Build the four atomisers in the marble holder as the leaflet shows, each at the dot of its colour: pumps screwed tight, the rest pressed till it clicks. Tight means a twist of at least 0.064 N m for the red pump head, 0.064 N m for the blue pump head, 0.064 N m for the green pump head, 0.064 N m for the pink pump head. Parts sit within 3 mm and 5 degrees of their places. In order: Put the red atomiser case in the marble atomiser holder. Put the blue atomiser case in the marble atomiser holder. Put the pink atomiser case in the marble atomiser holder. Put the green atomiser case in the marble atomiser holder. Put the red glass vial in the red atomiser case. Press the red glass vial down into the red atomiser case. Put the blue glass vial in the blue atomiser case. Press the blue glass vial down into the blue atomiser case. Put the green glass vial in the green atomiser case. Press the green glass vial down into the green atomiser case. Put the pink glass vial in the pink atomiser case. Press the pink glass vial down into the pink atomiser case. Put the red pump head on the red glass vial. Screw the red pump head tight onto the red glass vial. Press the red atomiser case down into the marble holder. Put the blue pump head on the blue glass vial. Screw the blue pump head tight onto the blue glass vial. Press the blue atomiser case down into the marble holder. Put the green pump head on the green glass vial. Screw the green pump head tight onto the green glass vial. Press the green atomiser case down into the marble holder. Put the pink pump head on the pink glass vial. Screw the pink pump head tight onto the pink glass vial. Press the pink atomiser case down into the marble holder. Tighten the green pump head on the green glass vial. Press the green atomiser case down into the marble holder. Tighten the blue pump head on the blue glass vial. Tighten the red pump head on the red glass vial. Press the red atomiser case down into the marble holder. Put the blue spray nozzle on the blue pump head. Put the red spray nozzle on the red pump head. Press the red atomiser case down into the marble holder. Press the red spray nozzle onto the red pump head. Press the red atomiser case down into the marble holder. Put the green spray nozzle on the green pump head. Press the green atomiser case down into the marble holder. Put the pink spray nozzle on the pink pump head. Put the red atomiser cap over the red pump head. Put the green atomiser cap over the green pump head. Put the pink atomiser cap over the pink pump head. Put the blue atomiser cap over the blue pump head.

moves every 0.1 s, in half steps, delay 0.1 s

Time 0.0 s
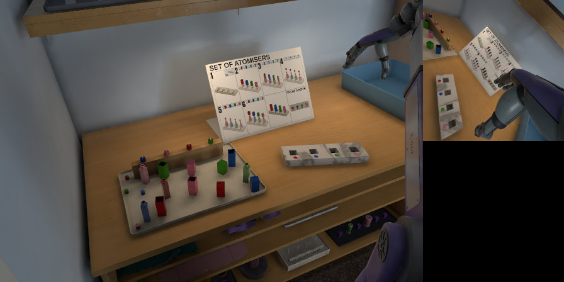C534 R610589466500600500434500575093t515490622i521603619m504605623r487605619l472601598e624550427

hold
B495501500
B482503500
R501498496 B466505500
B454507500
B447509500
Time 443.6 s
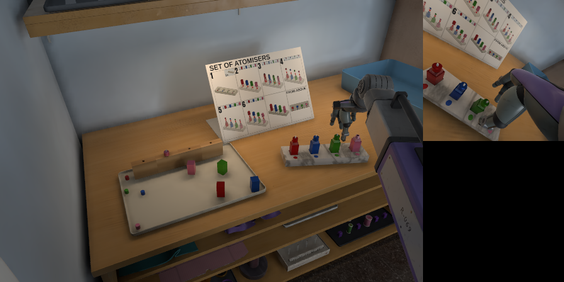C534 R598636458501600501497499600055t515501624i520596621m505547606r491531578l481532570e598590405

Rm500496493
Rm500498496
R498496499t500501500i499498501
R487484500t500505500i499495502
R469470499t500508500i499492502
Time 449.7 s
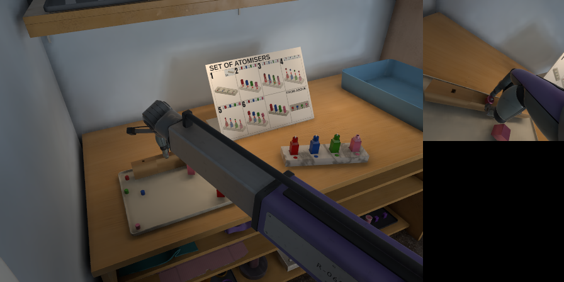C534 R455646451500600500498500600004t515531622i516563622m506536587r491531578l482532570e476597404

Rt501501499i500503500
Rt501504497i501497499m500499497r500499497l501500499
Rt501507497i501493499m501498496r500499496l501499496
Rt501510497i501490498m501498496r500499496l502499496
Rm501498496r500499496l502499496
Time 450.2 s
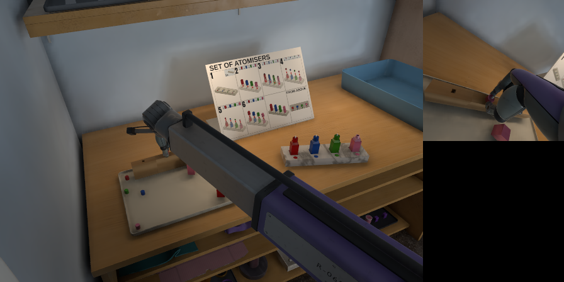C534 R455646451500600500498500600000t515535621i516564622m506535584r491531576l482532568e476597404

Rm500498496r500499496l502500496
Rm500499496r500499496l501499496
Rm500499496r500499496l501499496
Rm500499496r500499496l500500496
R502486499m500499496r500499496
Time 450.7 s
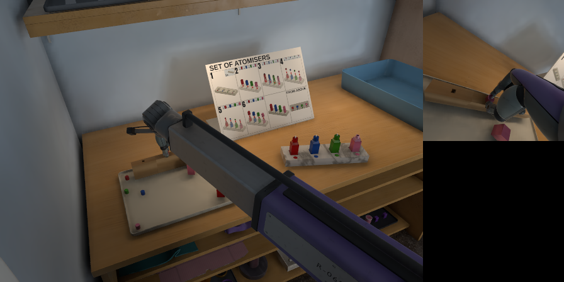C534 R455646451500600500498500600000t516536621i516564622m507533579r491529571l484530562e476597404

R502464499m500499496r500499496
R502434499m500499496r500500496l500501498
R504408501
R523400500m500500497r500500496
R558414502
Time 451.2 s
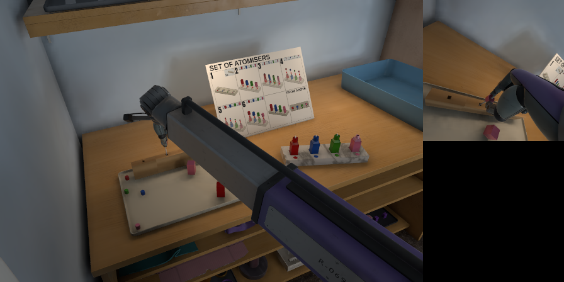C534 R455632451500600500498500600000t516536621i516564622m507531573r492529566l483531557e476588404

R591434502
R610454503t500509497m500501498
R616468503
R620476504
R620482504
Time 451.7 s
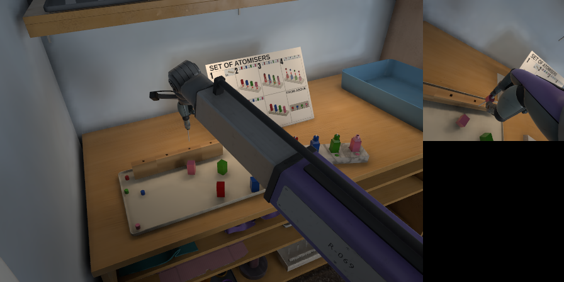C534 R477619452499600500498500600000t515536621i516564622m507532570r492528565l483531556e494575404

R620486504
R620490502
R620494502
R620496504
R620498504
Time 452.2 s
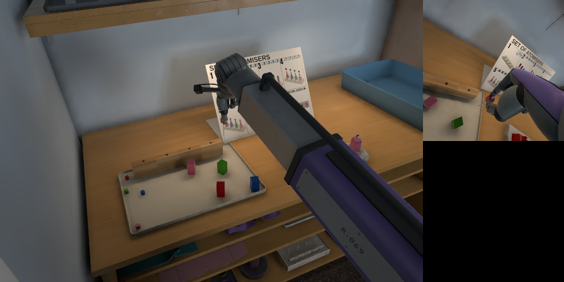C534 R506617453499600500498500600000t515536621i516564622m507533570r492528565l483531556e519574403

R622498504
R622498503
R620498504
R620498502
R620498502
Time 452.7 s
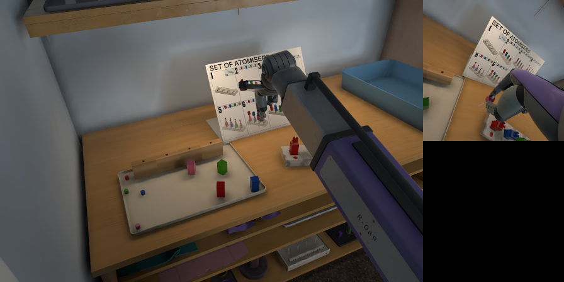C534 R535617454499600500498500600000t515536621i516564622m507533570r492528565l483531556e544574403

R620498502
R618500503
R618500503
R618500503
R620498504
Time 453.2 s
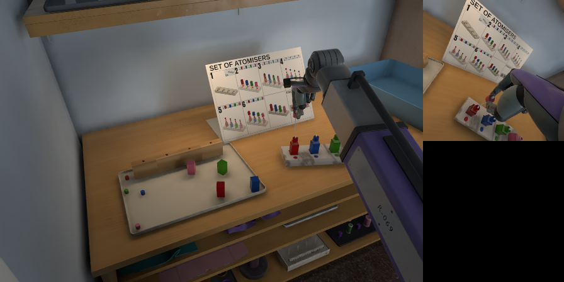C534 R561617456499600500498500600000t515536621i516564622m507533570r492528565l483531556e568574404

R620498504
R620498502
R618500501
R618504501
R616510503
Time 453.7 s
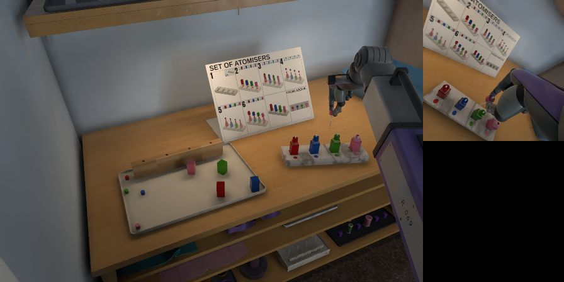C534 R593617457499600500498500600000t515536621i516564622m507533570r492528565l483531556e592574405

R612516504t502509497r500501498
R593522502
R566528501
R535524500
R515514500
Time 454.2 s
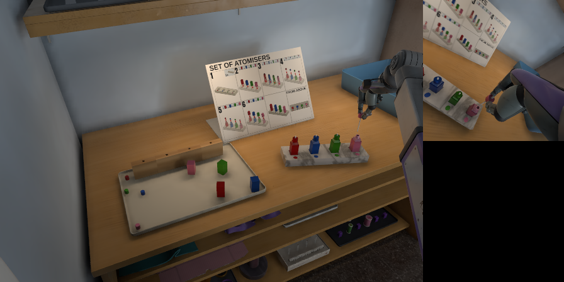C534 R615623458499600500498500600000t515536621i516564622m507533570r492529564l483531556e613578407

R502502499
hold
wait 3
R498498499
R496498499
hold
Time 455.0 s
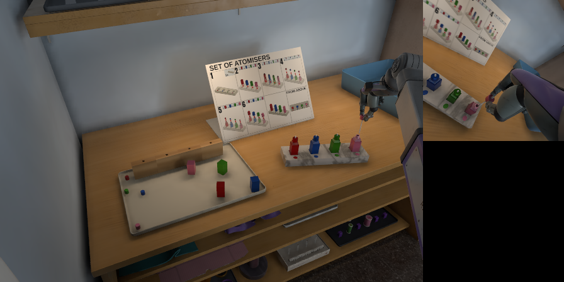C534 R616624458500600500498500600000t515536621i516564622m507533570r492529564l483531556e614579407

hold
hold
R501516498504500501500
R501534496508500500500
R501548496508500500500
R501550496
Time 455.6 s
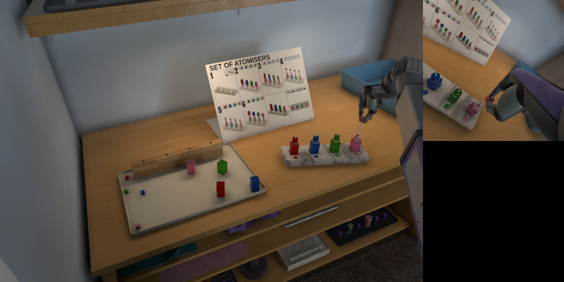C534 R616627458499600502498498600000t515536621i516564622m507533570r492529564l483531556e614582405

R501546498
R501540498
R498530499
R498522499
R498510499
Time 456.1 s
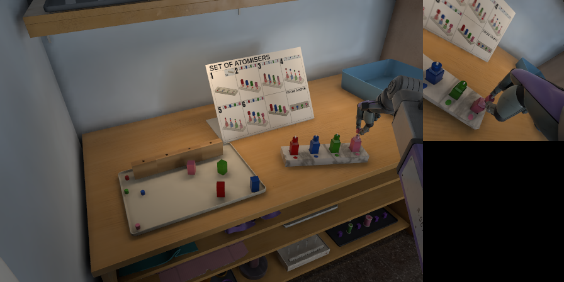C534 R616637458499600504498496600000t515536621i516564622m507533570r492529564l483531556e614592404

hold
hold
hold
R501500498504500499500
R501500498507500498500
hold
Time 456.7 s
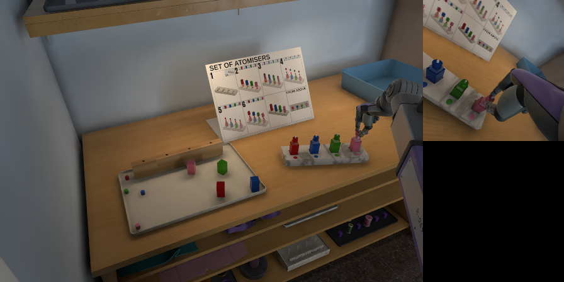C534 R616639458499600505498495600000t515536621i516564622m507533570r492529564l483531556e614593404

R499498498503500497500
hold
hold
hold
R500500500
R500502500
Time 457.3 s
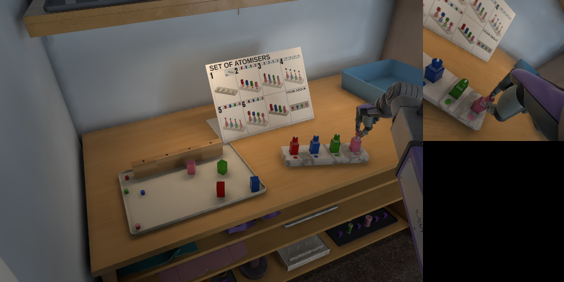C534 R616639458501600508498492600000t515536621i516564622m507533570r492529564l483531556e613594402

hold
R501504498
R499504498
R499504498t500508497
R498504499
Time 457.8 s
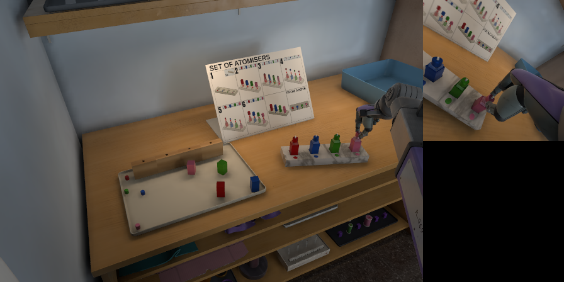C534 R616640458501600508498492600000t515536621i516564622m507533570r492529564l483531556e613595402

R500504500
hold
R501500498
R500498500
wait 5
R501500498t501505499i501495499r500500499
Rt500501500i500499500r500500499
Rt500499500i500501500r499500500
Rr499500500
Rt500499500i500501500r500500499
Rt500499500r500500499
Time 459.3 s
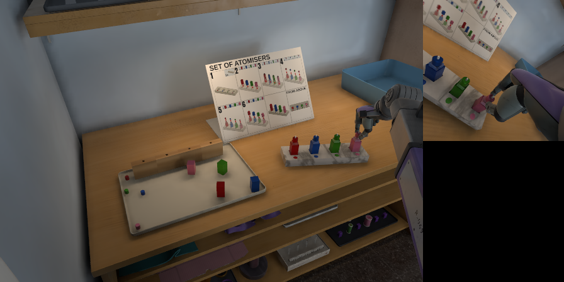C534 R616641458501600508498492600000t515534621i516566623m507533570r492529565l483531556e613596402

Rt500496500i500504500
Ri500503500
Rt500495500m500500503r500500503l500500502
Rt500495500m500501508r500501505l500499506
Rm500500509r500501505l500500510
Rm499502510l500500505
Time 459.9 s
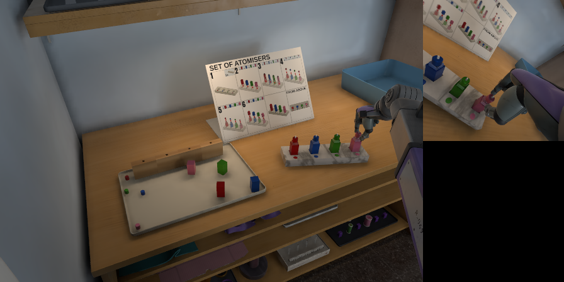C534 R616641458501600508498492600008t515528621i516569623m507533575r492529568l483531560e613596402

R498498499498500501500r500501503l500500505
R498498501493500502500t500499501m499503505r499501503l500501506
R498498501489500501500m500501503
R497498503489500501500m500501503r499501503l500502504
R498498501491500502500m500501503r500501502
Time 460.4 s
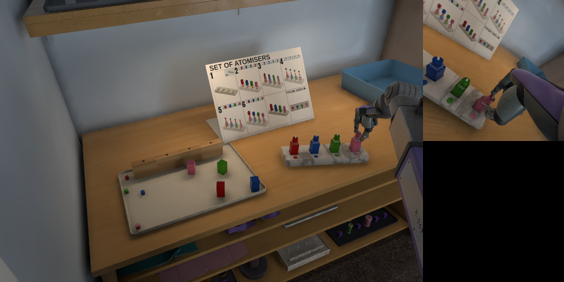C534 R616641458500600503498497600011t515526622i516569623m506535584r491531575l482531568e613595404

Rr500500502l501501502
hold
Rr500500501
hold
Rt500502500i499501500
Rt500506500i499498500
hold
Rt500505500i500496500
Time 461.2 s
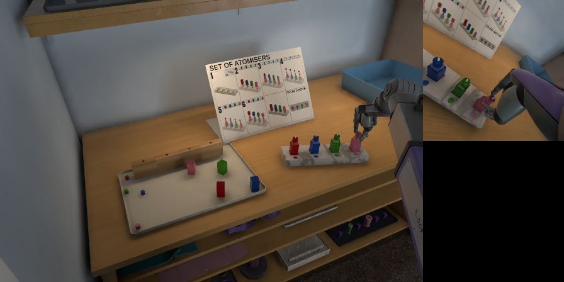C534 R615641458499600500498500600011t515527622i515569623m506536586r491532578l482532570e613594406

Rt500505500i501495500
Rt500505500i501495500
Rt500504500i501495500
Rt500501499i500498500
Rt500504498i500496499m500499498r500499497l501500498
Rm500498496r500499496l501499497
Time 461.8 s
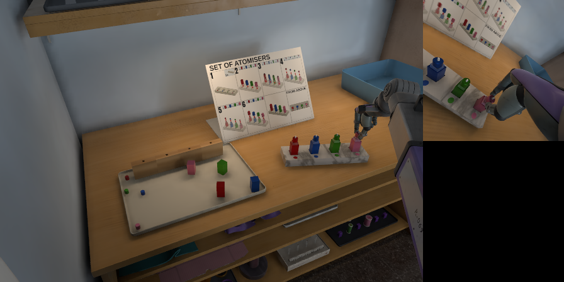C534 R615641458500600500498500600001t515534622i516564622m506536586r491532578l482532570e613594406

Rt501505498i501495499m500498496r500499496l501499496
Rm500498496r500499496l501500497
Ri501495499m500499496r500499496l501500497
Rr500499496
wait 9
Rt500502499i500498499m500501502r500500502l500500501
Rt500496500i500504500m500501503r500501503l500501503
Rt499495500i501505500m500502504r500501504l500501504
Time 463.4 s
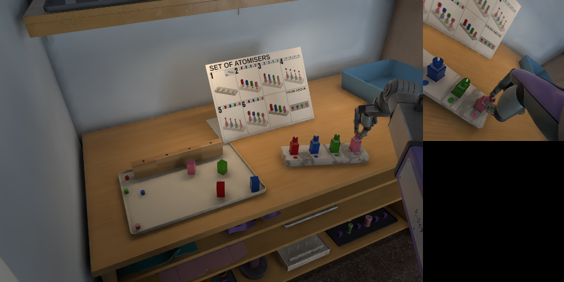C534 R615641458499600500498500600000t515534622i516563622m506534580r492530571l482531564e613594406

Rt495497500i506503500m500501504r500501504l500501504
Rt490501500i510499500m500501504r500501503
Rt487506500i511495500m500501503r500501503l500501502
Rt491507500i508493500m500501503l500501502
Rt497507500i503493500m500501502r499501502
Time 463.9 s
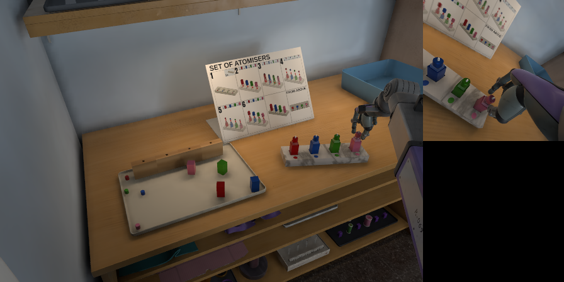C534 R615641458499600500498500600003t506532622i526565622m506536586r492531577l482532569e613594406

Rt503507499i498493499l500500502
Rt505509499i495493499m500501501r500501502
Rt506507499i496496499l500500501
Rt505505499m500500501
Rt505504499i497498500
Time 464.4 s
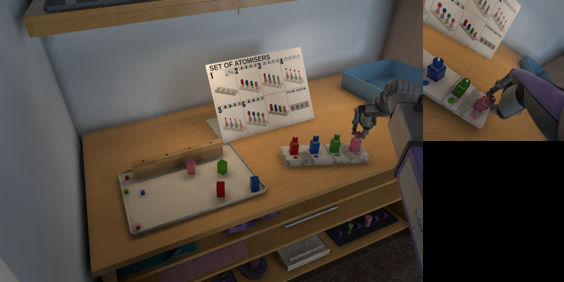C534 R615641458499600500498500600000t504538622i526558622m506538588r491533580l482533571e613594406

Rt506504498i496498499m499500502l500501501
Rt507504498i495499499
Rt508504498i495498499
Rt508504498i495497499
Rt508505498i496496499
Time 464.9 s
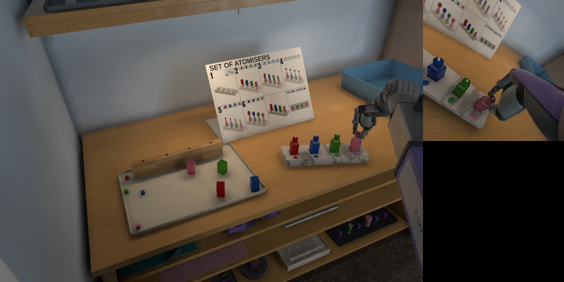C534 R615641458500600500498500600000t509536622i521562622m505538589r492533580l482533572e613594406

Ri497495499r499500501
Rt503499500i498501500
Rt502496500i499503500
Rt501495500i499504500
Rt497497500i503503500
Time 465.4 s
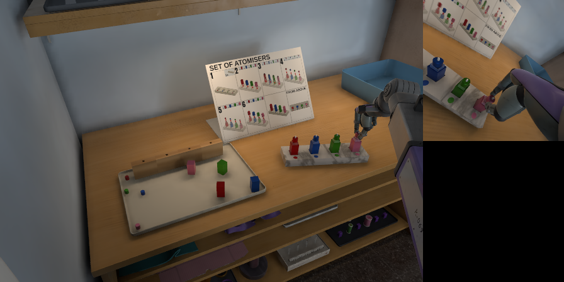C534 R615641458500600500498500600003t516533622i516565623m505538589r491533581l482533572e613594406

Rt491500500i508500500
Rt486504499i512496499
Rt487507499i511494499
Rt494507499i506494499
Rt501507500i500493500
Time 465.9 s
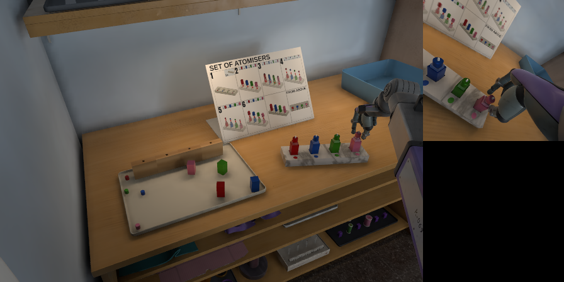C534 R615641458500600500498500600002t503534621i527564622m505538589r491533581l482533572e613594406

Rt505507500i496493499
Rt507506500
Ri497497499
Rt505504499i497498500
Rt506504498i496498499
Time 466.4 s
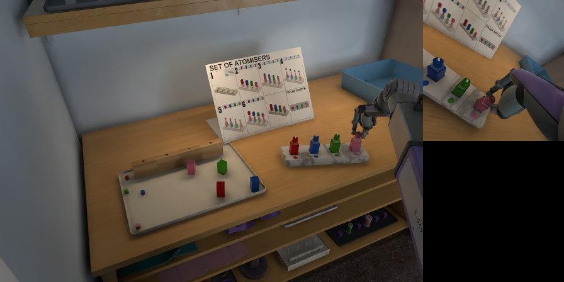C534 R615641458499600500498500600000t504538622i526558622m505539590r491533581l482533572e613594406

Rt507504498i495498499
Rt508503498i495498499
Rt509504498i495497499
Rt508504498i495496499
Rt507505498
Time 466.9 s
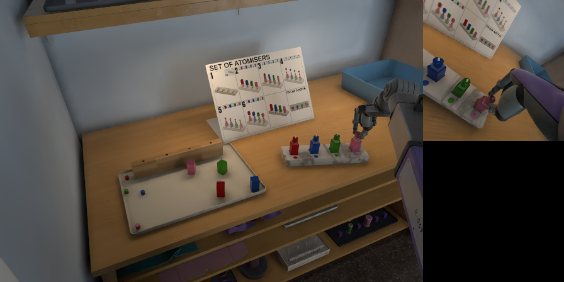C534 R615641458500600500498500600000t510536622i521562622m505538590r491533581l482533572e613594406

Rt503500500i497500500
Rt502498500i499502500
Rt501495500i499505500
R498500499t499496500i501504500
Rt493498500i506502500
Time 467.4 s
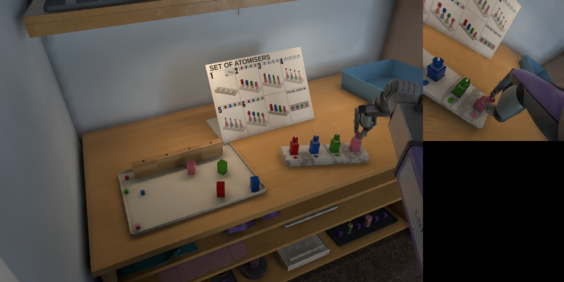C534 R615641458500600500498500600004t516533622i515565623m505538590r491533581l482533572e613594406

Rt488503500i511497500
Rt487506500i513494500
Rt491507500i508493500
Rt498507499i502493499
Rt504508499i497493499
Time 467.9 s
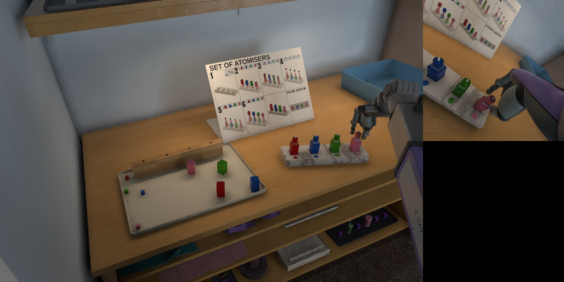C534 R615641458500600500498500600000t502535622i529562623m505538590r491533581l482533572e613594406

Rt506508499i495493499
Rt506506499i497496499
Rt505505499i497498499
Rt506504499i497499500
Rt507504498i496499499
